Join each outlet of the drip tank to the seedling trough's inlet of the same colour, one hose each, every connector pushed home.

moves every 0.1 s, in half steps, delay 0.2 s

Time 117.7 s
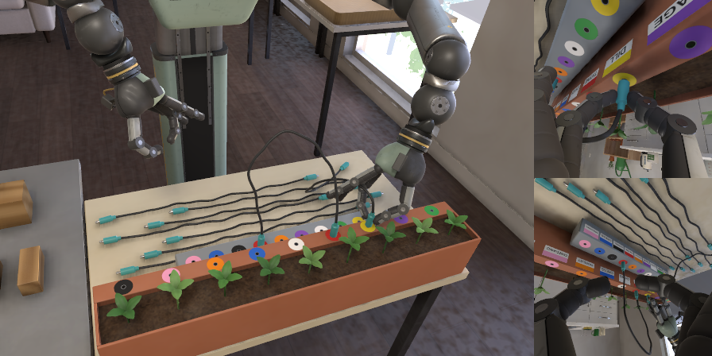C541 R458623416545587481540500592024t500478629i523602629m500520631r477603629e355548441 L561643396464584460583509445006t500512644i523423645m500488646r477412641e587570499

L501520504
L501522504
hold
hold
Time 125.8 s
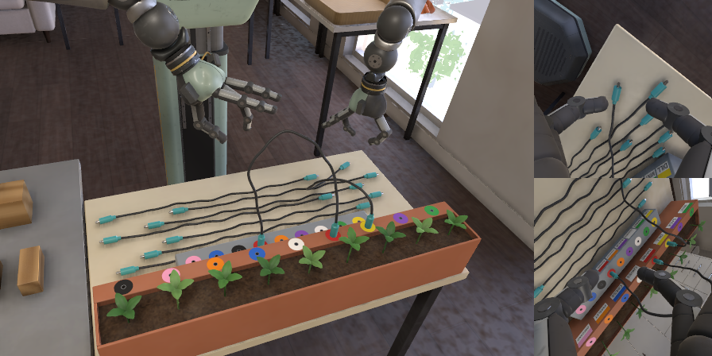C541 R492616426561578488575438476038t500467645i523602629m500522647r477603629e374551429 L572657483501600501578500438035t500531629i523399630m500478631r477400632e605561541

R505496504506508496500t500511497i500496503m500482494r500498502e507496498 Lt500493501m500501500
Rt500502500i500501500m500501500r500499500 Lt500497500i500499499m500503499
Rt500504500 Lt500495498i500501501m500508496r500499499
Rt500501501m500510503r500501499 Lt500499500i500499498m500500501r500497497
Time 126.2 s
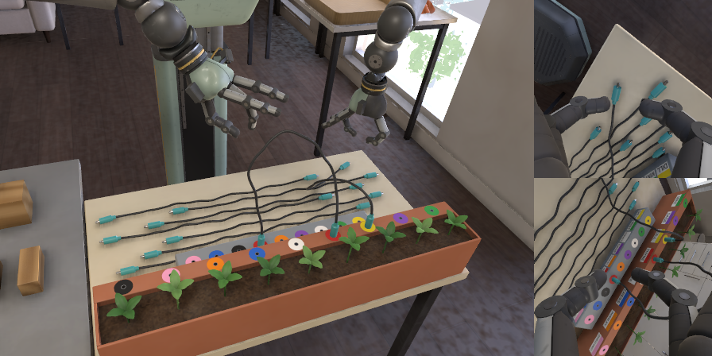C541 R494615427562577488571438467019t500476644i523601630m500512644r477602630e376551428 L572657483501600501578500437026t500524629i523399631m500480631r477400632e605561541

Rr500504496 Lt500499500m500501500
Rr500504496 Lt500499501i500497497m500496502r500497497
Rr500504496 Lr500497498
R496498501
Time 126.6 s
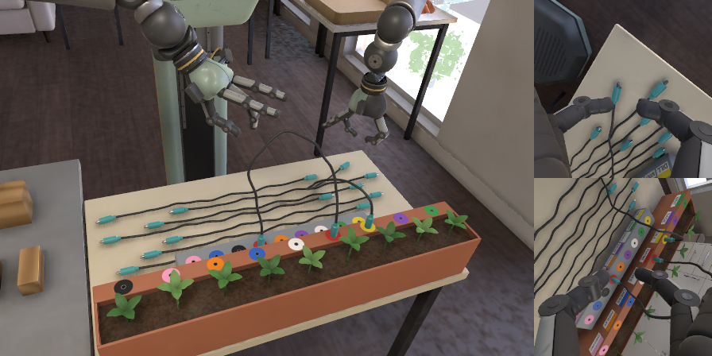C541 R494615427562577488571438467027t500476645i523603629m500521647r477600632e376551428 L572657483501600501578500437023t500523629i523401632m500482630r477401632e605561541

Lr500496496
Li500496496
hold
R499500502
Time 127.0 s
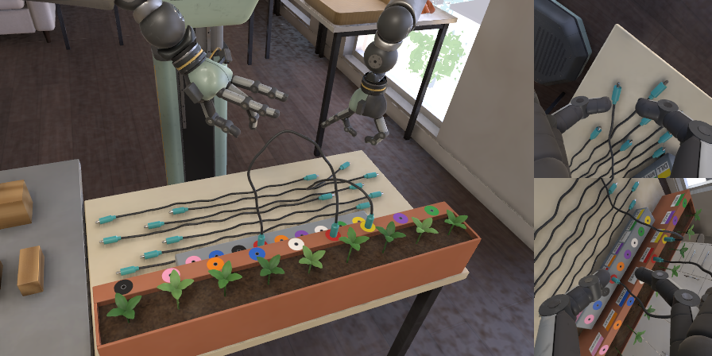C541 R494615427562577488571438467027t500476645i523603629m500521647r477599632e375551429 L572657483501600501578500437024t500522629i523400631m500480630r477398630e605561541

L494500500500502500500
L485504495500506500500
L474516489500510500500
L470532487500512500500
L474544489500512500500
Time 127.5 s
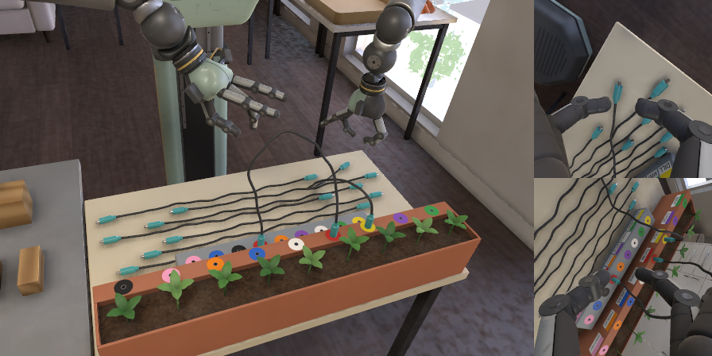C541 R494615427562577488571438467027t500476645i523603629m500521647r477599632e376551428 L570658482500600501577500436024t500522629i523400631m500480630r477397629e605561539

L481554493
L490550499
L497536501498502499500
L499522502
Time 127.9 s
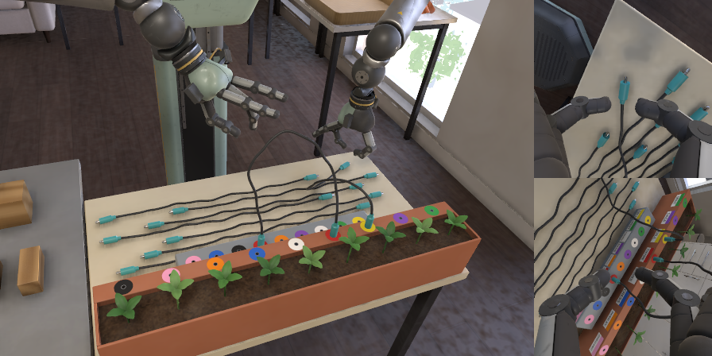C541 R494615427562577488571438467027t500476645i523603629m500521647r477599632e376551428 L565669479501600502572501430024t500522629i523400631m500480630r477397629e603567532

hold
hold
hold
hold
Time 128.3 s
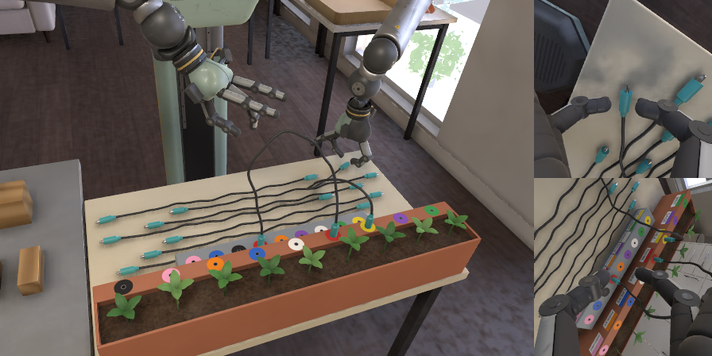C541 R494615427562577488571438467027t500476645i523603629m500521647r477599632e376551428 L565673479501600501571500430024t500522629i523400631m500480630r477397629e603568531

hold
L498502499500502500500
L497508497500506500500
L497510497500506500500
L498510499
L499510502500502500500
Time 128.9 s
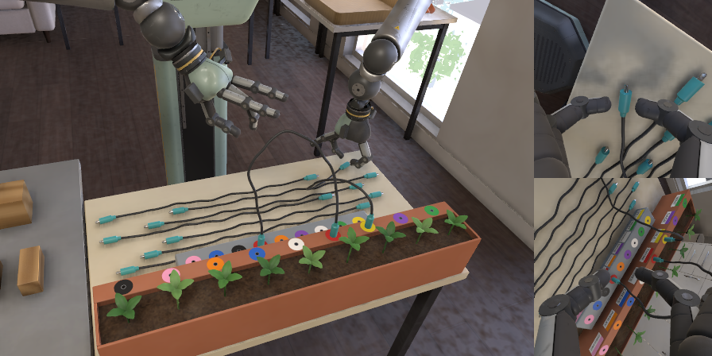C541 R494615427562577488571438467027t500476645i523603629m500521647r477599632e375551428 L565674479501600501570500428024t500522629i523400631m500480630r477397629e603569531

L499508502
L499508502
L499510502
L497510501
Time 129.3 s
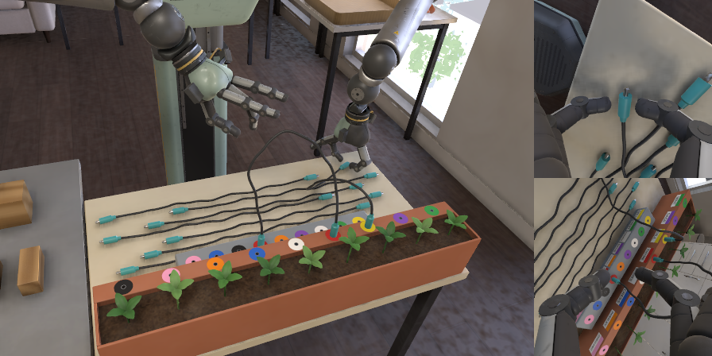C541 R494615427562577488571438467027t500476645i523603629m500521647r477599632e375551428 L565676479501600501568500427024t500522629i523400631m500480630r477397629e602570530

L497510501
L499498502
hold
hold
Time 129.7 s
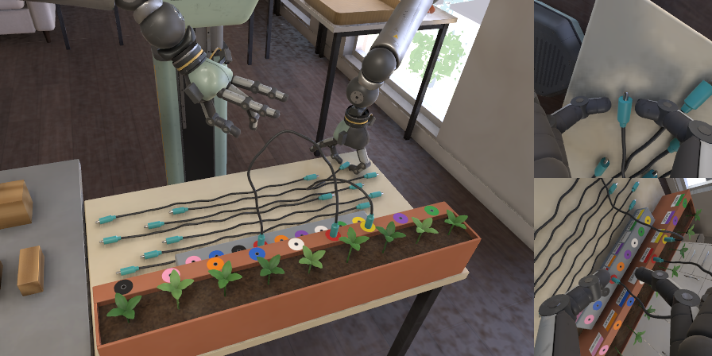C541 R494615427562577488571438467027t500476645i523603629m500521647r477599632e376551428 L565678478501600501568500427023t500522628i523400631m500480630r477397629e602571530

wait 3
Lt500499500i500498498
Lt500496500m500504500
L497500501t500495500m500505500
L497502501i500497497
Lt500497500m500505500
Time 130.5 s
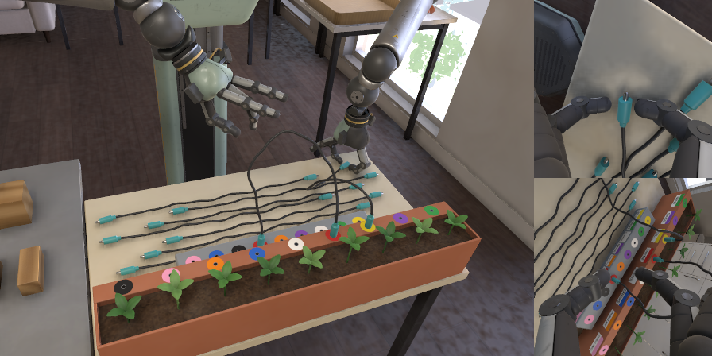C541 R494615427562577488571438467027t500476645i523603629m500521647r477599632e376551428 L565678479501600501568500427019t500519629i523401632m500483630r477397629e602571530

L499502502t500497500m500505500
hold
Lt500497500m500504500
Lt500500499i500497497m500502499r500501501
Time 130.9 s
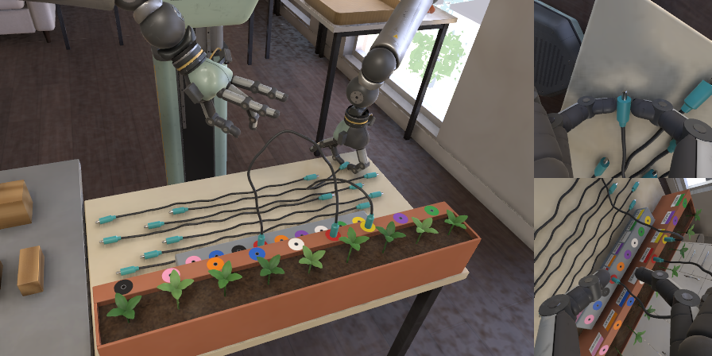C541 R494615427562577488571438467027t500476645i523603629m500521647r477599632e376551428 L565678478501600501568500427012t500517628i523401632m500487630r477397629e602571530

Lt500497498i500499499m500507496r500504503
L499500502t500495497i500503502m500511494r500506505
Li500505504r500506505
Lt500493497i500505504m500510495r500506505
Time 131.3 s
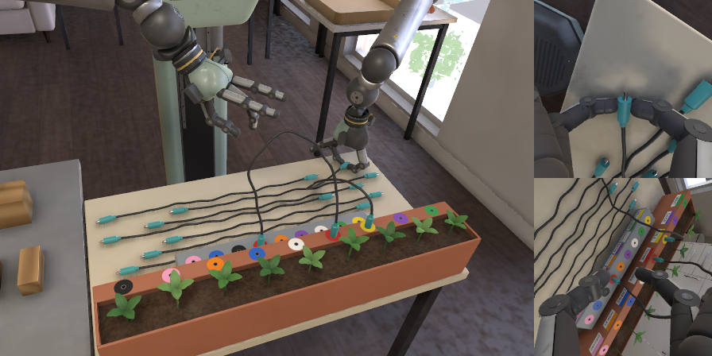C541 R494615427562577488571438467027t500476645i523603629m500521647r477599632e376551428 L565678478501600501568500427009t500516628i523403634m500489629r477400631e602571530

Li500503502r500506505
Li500502502r500507505
Lt500492497m500511495r500507504
R502500505503504499500 L499496502t500487493m500519489r500507504
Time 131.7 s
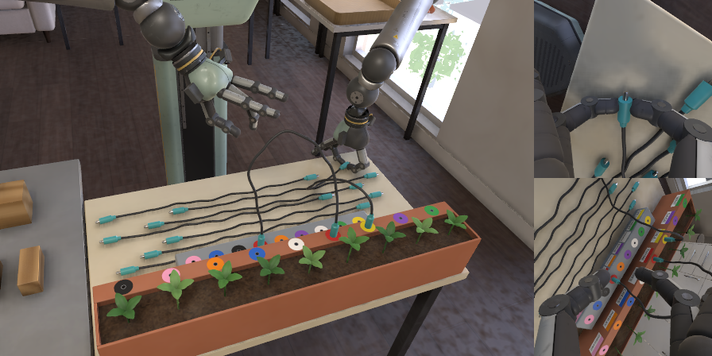C541 R494615427562577488571438467027t500476645i523603629m500521647r477599632e376551428 L565678478501600501568500427008t500516628i523409639m500489629r477406636e602571530

R507500511506508494500 L497492501t500483489m500525482r500507504
R515500518512514489500 L497478497494504500500m500525481r500506504
R521502524518520485500 L494462494484508497500t500483489i500499499m500526481r500506503
R527504533524526481500 L489450488472514494500r500507503
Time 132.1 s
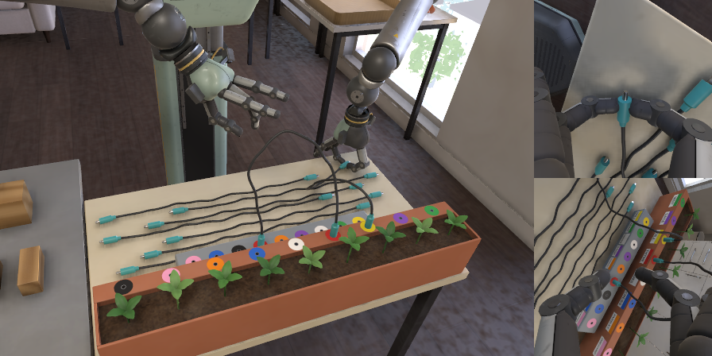C541 R495616428564576488568437462027t500476645i523603629m500521647r477599632e376552428 L565677478501600500568500427007t500514628i523412640m500490629r477414641e602570530

R529504538526530480500 L484444479462520493500i500499499r500505502
R531504538526532480500 L482448479458524494500
R532504537527532478500 L483454477456526493500
R534504535527530478500 L481462474454526492500
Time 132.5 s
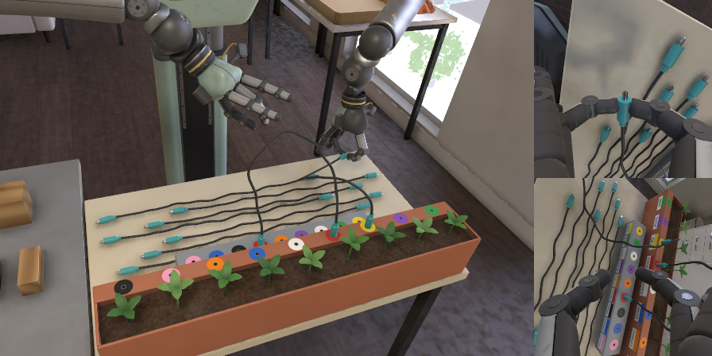C541 R503617436572568487546439435027t500476645i523603629m500522647r477599632e378559427 L562665473504596474556476421006t500514628i523415643m500490629r477422644e605567543

R534504537527530478500e522534493 L481466474454526492500
R531504538527532478500 L481470476454526492500
R531504538527532478500 L481470474452526492500
R533506539527532478500 L484470473452526492500
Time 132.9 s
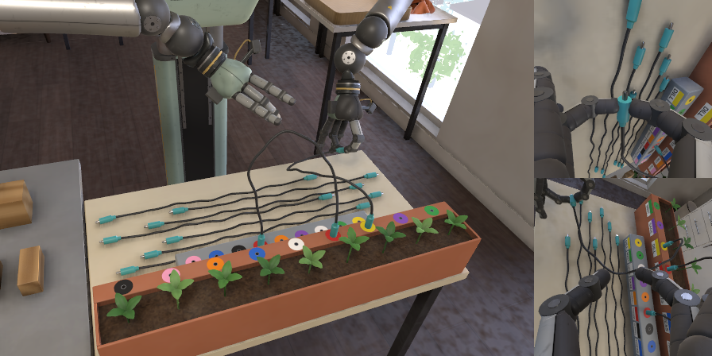C541 R509618442578560484523448418027t500476645i523603629m500522647r477599632e382565426 L559658468503585447540451423006t500514628i523416643m500490629r477422645e605567557

R532506537527532478500 L486468474452526492500
R532504535524530479500 L486470474452526492500
R532504537524530479500 L486472474451526493500
R533506533524528479500 L485472471451526493500
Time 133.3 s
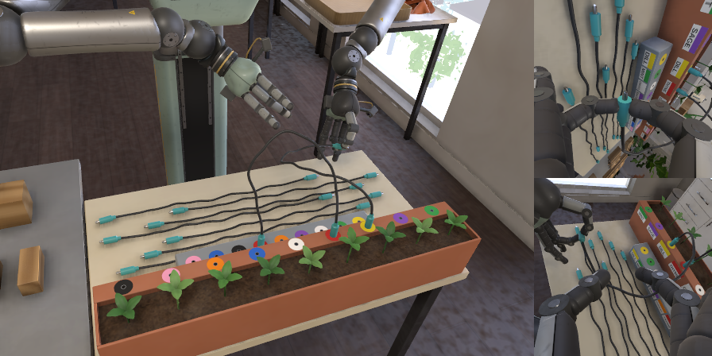C541 R517619450582552476494466406027t500476645i523603629m500522647r477599632e389576426 L556651461495562422522424438006t500514628i523416643m500490629r477422645e604568568

R538512526524528481500e534594529 L482470472450526491500
R538522511518522485500 L484470473452526492500e499528466
R540532499515516488500 L484472473452526492500e499530460
R540534489510512489500 L483472471454524492500e498534457
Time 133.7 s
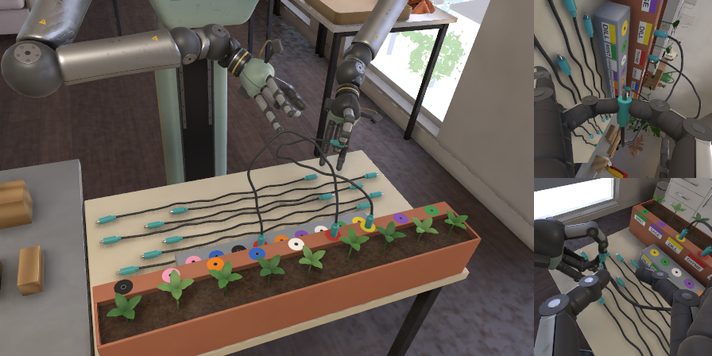C541 R525622456583546467471486405027t500476645i523603629m500522647r477599632e398592430 L552644455481532407507406466006t500514628i523416643m500490629r477422645e603572567

R539536484507510492500 L482476472458524492500e495536454
R531530485506508494500 L486478478466520494500
R520518492 L490484486476512496500
R509508499501502498500 L491490495486506497500
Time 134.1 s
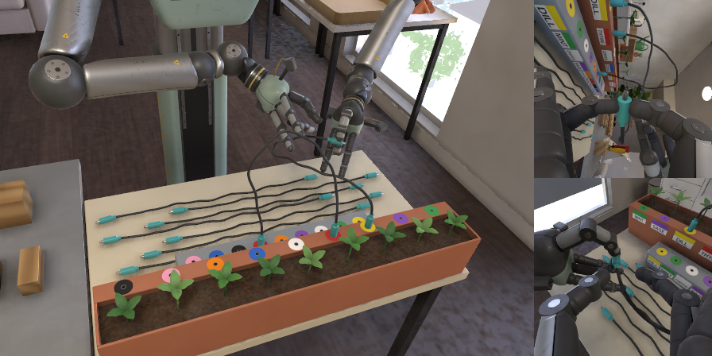C541 R535630453582543463461496408027t500476645i523603629m500522647r477599632e408601433 L549638448464502407496400499006t500514628i523416643m500490629r477422645e603580556

R500502500
R497498501
hold
hold
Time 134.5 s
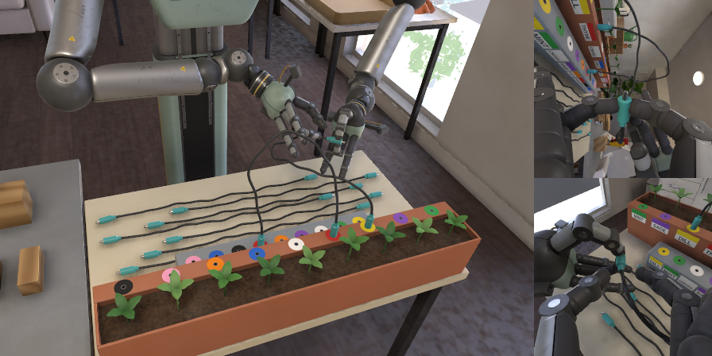C541 R536632452582543462460496408027t500476645i523603629m500522647r477599632e409602434 L548637447461497408495400506006t500514628i523416643m500490629r477422645e602582555

hold
L498498499
hold
L496498501
hold
L497498501
hold
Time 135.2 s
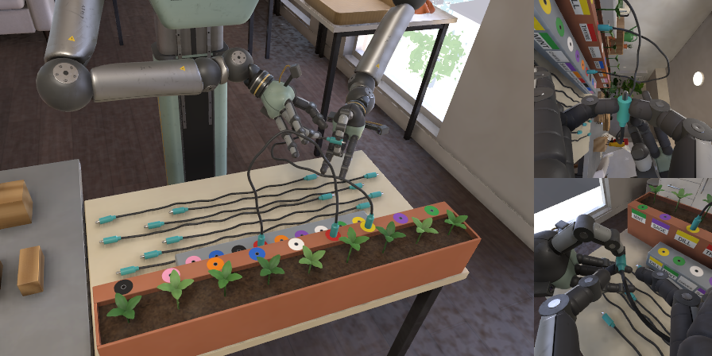C541 R536631452582543462460496408027t500476645i523603629m500522647r477599632e409601434 L548637447461497408495400506006t500514628i523416643m500490629r477422645e602582554

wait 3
R508506496
R520512492
R527514490
R525514490502500501500e514522515
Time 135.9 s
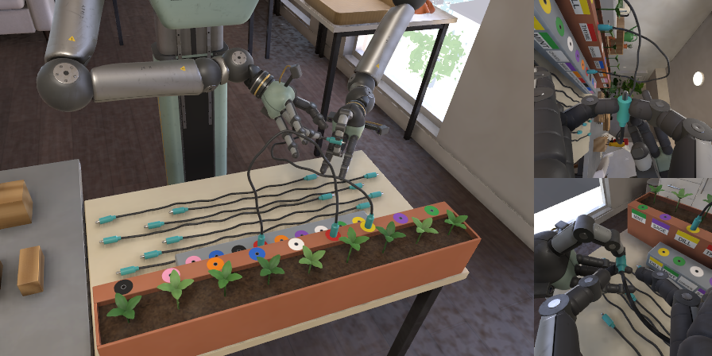C541 R537632452582543462460496408027t500476645i523603629m500522647r477599632e410602434 L548637447461497408495400506006t500514628i523416643m500490629r477422645e602582554

R520510492e509528518
R510506495e505522515
R503502497e503512510
hold
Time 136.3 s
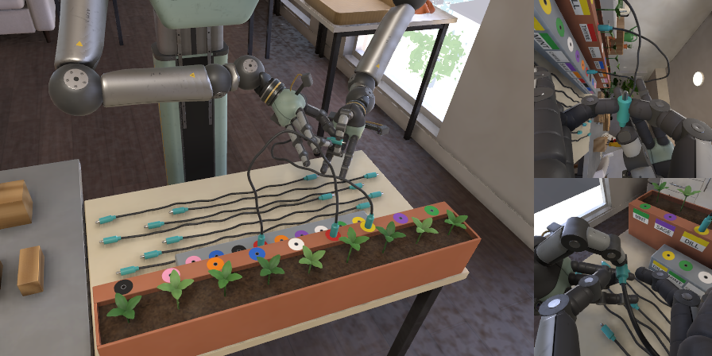C541 R543635450582544463460497408027t500476645i523603629m500522647r477599632e413606436 L549637447461497408495400506006t500514628i523416643m500490629r477422645e602582554

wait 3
Rm500499500r500503497
Rt500504500m500496500
R497500501m500495500
Rt500504500m500495500
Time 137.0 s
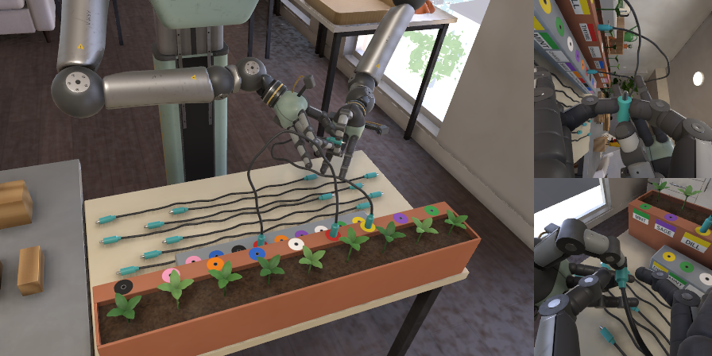C541 R544636449582544463460497408027t500477645i523603629m500521647r477599632e413607438 L548637447461497408495400506006t500514628i523416643m500490629r477422645e602582554

Rt500504500m500495500
Rt500504500m500495500
Rt500504500m500495500
Rt500504500m500495500
